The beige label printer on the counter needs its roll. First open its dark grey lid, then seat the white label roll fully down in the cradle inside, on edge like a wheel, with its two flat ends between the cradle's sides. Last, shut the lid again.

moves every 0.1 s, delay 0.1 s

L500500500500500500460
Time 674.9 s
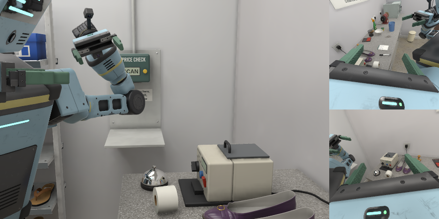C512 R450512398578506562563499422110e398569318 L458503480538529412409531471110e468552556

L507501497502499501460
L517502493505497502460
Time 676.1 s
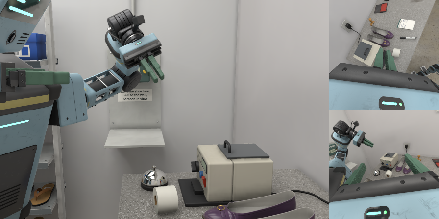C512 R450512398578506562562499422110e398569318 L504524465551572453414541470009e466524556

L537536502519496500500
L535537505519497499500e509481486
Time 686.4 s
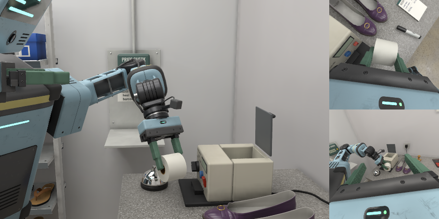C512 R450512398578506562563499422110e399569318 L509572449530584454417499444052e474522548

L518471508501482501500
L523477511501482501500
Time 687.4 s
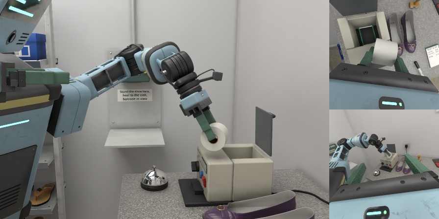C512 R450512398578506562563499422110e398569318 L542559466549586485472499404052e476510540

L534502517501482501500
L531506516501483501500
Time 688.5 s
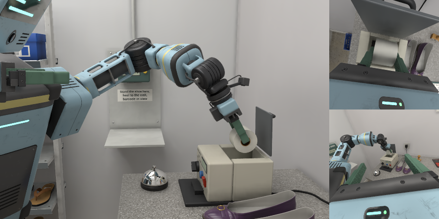C512 R450512398578506562563499422110e398569318 L560564476550587503506500400052e482506530

L500517500
L501524500500499500500
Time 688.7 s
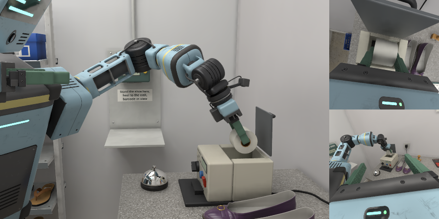C512 R450512398578506562563499422110e398569318 L560567476550587503507500400052e483507530

L500528500500499500500
L500525500
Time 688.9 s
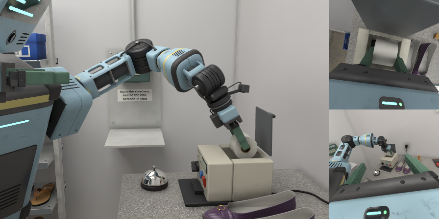C512 R450512398578506562563499422110e398569318 L561571476550587504507500400052e483508529

L500521500e505510500
L499517500
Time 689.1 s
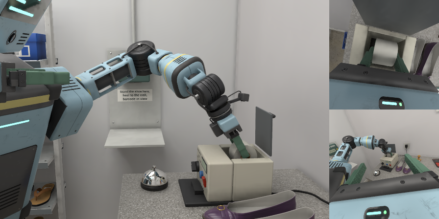C512 R450512398578506562563499422110e398569318 L561577476550587504508500400052e484509529

L499516500
L500512500
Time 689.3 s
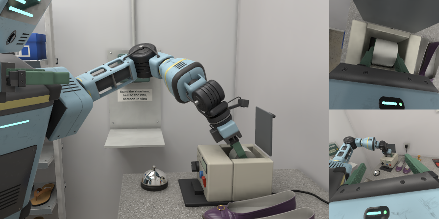C512 R450512398578506562563499422110e399569318 L561581476550587504508500400052e486512529

L500509500
L500505500
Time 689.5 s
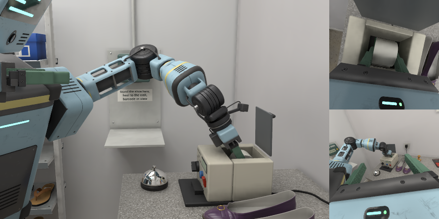C512 R450512398578506562563499422110e399569318 L561584476550587504508500400052e486512529

hold
L499503500500500501500
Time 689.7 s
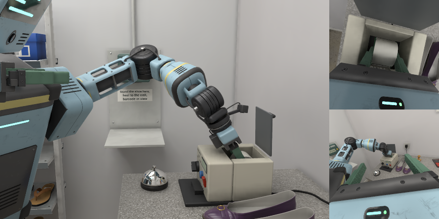C512 R450511398578506562563499422110e398569318 L561584476551586504508500400052e486512529

hold
L501500500500500500500
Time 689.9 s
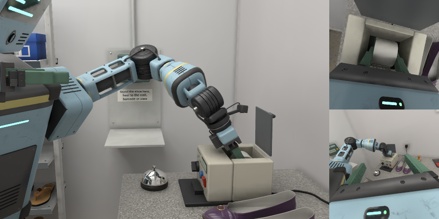C512 R450512398578506562563499422110e398569318 L561584476551586504508500400052e486512529

hold
hold
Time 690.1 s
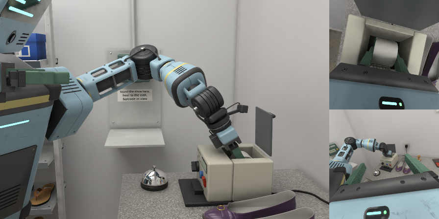C512 R450512398578506562563499422110e398569318 L561584476551586504508500400052e486512529

hold
hold
L500500500500500500512
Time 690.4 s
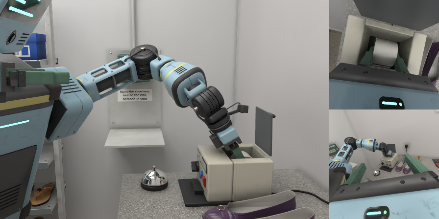C512 R450512398578506562563499422110e398569318 L561584476551586504508500400052e486512529

hold
hold
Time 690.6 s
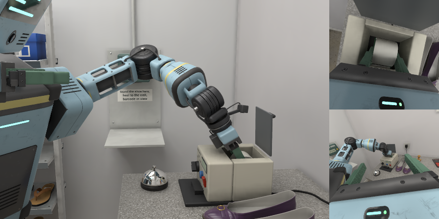C512 R450512398578506562563499422110e399569318 L561584476551586504508500400064e486512529

hold
L499498500
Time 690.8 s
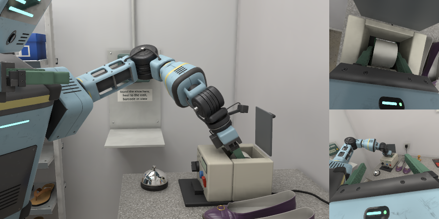C512 R450512398578506562563499422110e399569318 L561584476551586504508500400064e486512529

L498492500500500501500
L497484500
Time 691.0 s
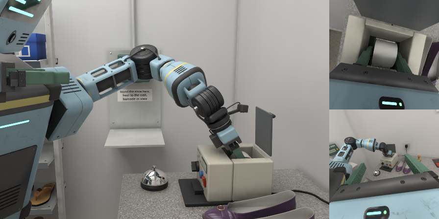C512 R450512398578506562563499422110e399569318 L561583476550586504508500400064e486512529

L498473500
L499464500500500500510
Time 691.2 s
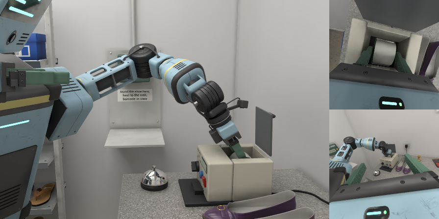C512 R450512398578506562563499422110e399569318 L560577476550587504508500400064e484510530

L502457500
L506453500500500501500
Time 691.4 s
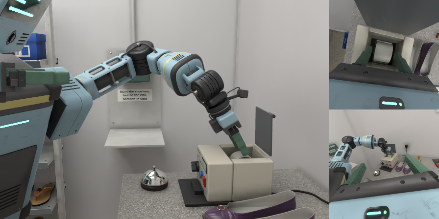C512 R450512398578506562563499422110e398569318 L560568476550587503508500400074e483507530

L509450501501500502500
L511450501
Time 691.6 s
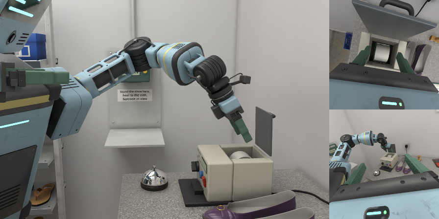C512 R450512398578506562563499422110e398569318 L562557476549587504508500400074e482504528

L516452501500500501500e502488484
L523459501500500501500e506492479
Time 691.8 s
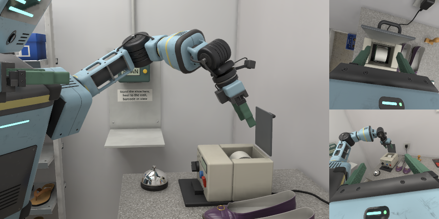C512 R450512398578506562563499422110e398569318 L564549476548588504508500400074e481502527

L530473502500500502500
L533488502500500502500
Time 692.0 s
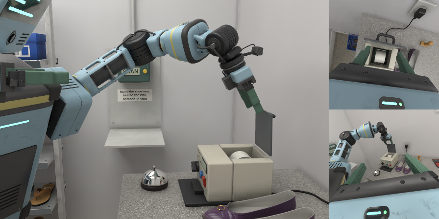C512 R450512398578506562563499422110e399569318 L571540476547588504507500400074e484500519

L529505502
L521516503500499501500
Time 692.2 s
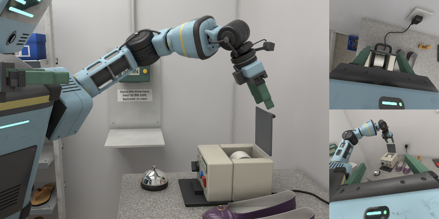C512 R450512398578506562562499422110e399569318 L576539476546589503507500400074e486500516

L511519502
L504516501
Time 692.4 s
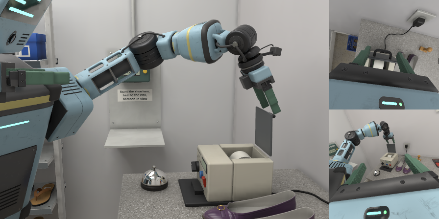C512 R450512398578506562563499422110e399569318 L580544477545589504508500400074e489503512

L500509501
hold
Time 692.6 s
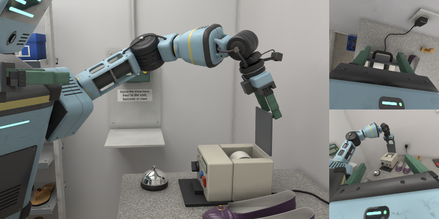C512 R450512398578506562563499422110e399569318 L580547477545589504508500400074e489504512

hold
L492501499500500499500
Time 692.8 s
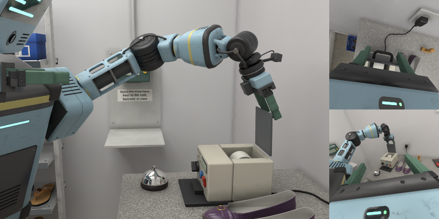C512 R450512398578506562563499422110e399569318 L580546477545589504508500400074e489504512

L483501498500500498500
L473503498500500497500
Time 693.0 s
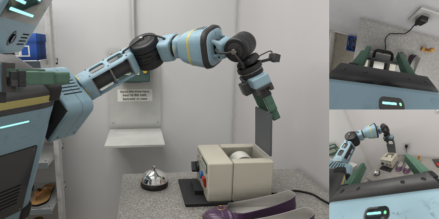C512 R450512398578506562563499422110e399569318 L578547477546589504508500400074e488503514

L468506498500500496483
L467510497500500496500e486501529
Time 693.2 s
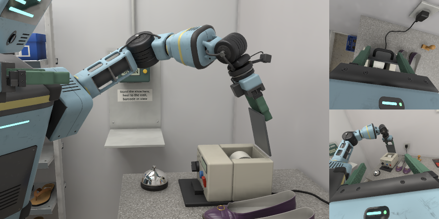C512 R450512398578506562563499422110e399569318 L572548476548588504508500400074e485502519

L469513497501500496500
L471518497501500496500
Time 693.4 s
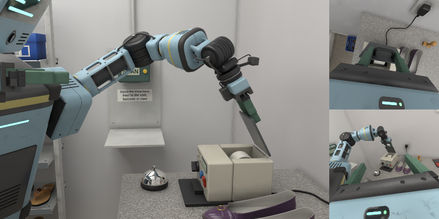C512 R450511398578506562563499422110e398569318 L565550476551586504508500400058e482502525

L473522498500500496500
L477524498500501496500
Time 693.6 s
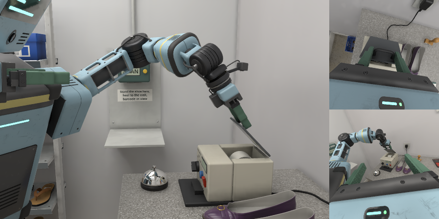C512 R450512398578506562563499422110e398569318 L558556475555584505509500400058e479503532

L481525498500501496500
L485524499500500496497
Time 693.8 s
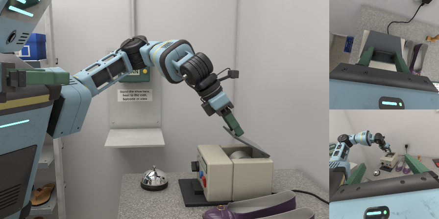C512 R450512398578506562563499422110e398569318 L554562475558581504508500400058e478505534

L489522499500500497507
L493520500500500498500
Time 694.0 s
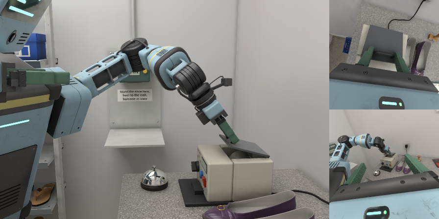C512 R450512398578506562563499422110e398569318 L552565475560580505508500400058e478506535

L495518500
L498516500
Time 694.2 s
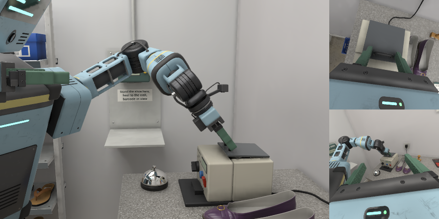C512 R450511398578506562563499422110e398569318 L551570475561579505508500400065e479508536

L499515500500500500500
L499516500
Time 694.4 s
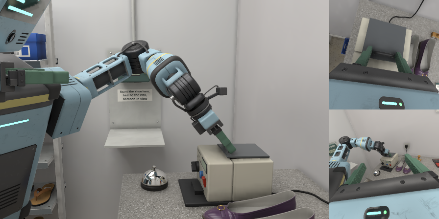C512 R450511398578506562563499422110e398569318 L550571475563578505508500400066e479508536

L499517500
L500518500
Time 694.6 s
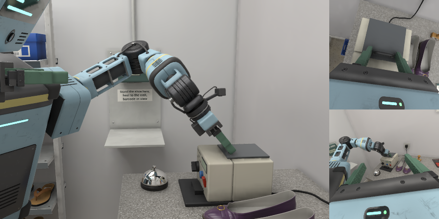C512 R450511398578506562563499422110e398569318 L550571475564577505508500400066e479509536

hold
hold
L500511500
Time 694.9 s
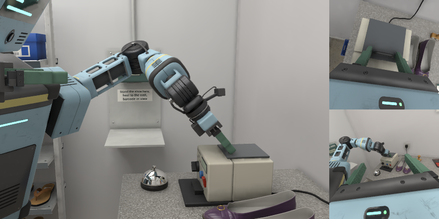C512 R449512398578506562563499422110e398570318 L550571475564576505508500400066e479509536

L500502500
L499490500
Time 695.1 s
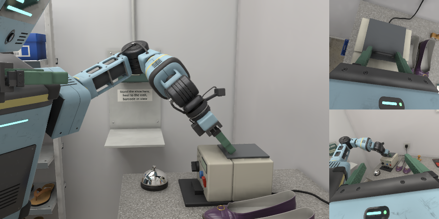C512 R450512398578506562563499422110e398570318 L550571475563577505508500400066e479508536

L497475500500500502540
L492463500500500500540
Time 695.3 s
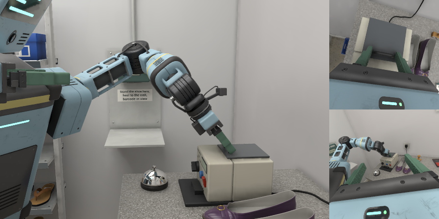C512 R451512398578506562563499422110e398569318 L550568475562579505508500400065e478507537

L487461499500500500539
L484460498
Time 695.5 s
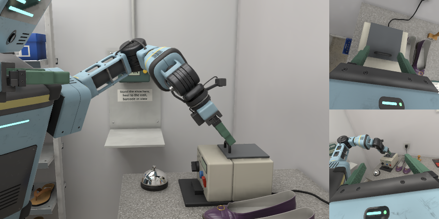C512 R450511398578506562563499422110e398569318 L549562475562579505508500400086e477506537

L482460498
L483467499
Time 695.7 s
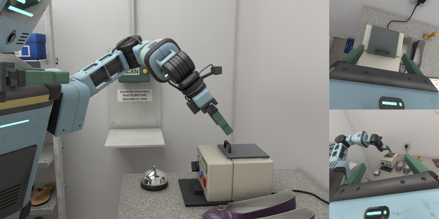C512 R450511398578506562563499422110e398569318 L545553474562579505508500400110e474503538

L488476499
L494487499
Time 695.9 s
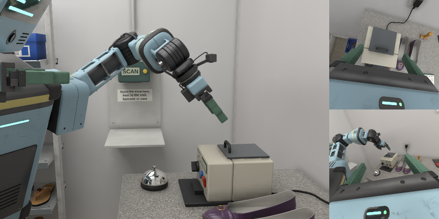C512 R450511398578506562563499422110e398569318 L541546474561579504508500400110e471501539

hold
hold
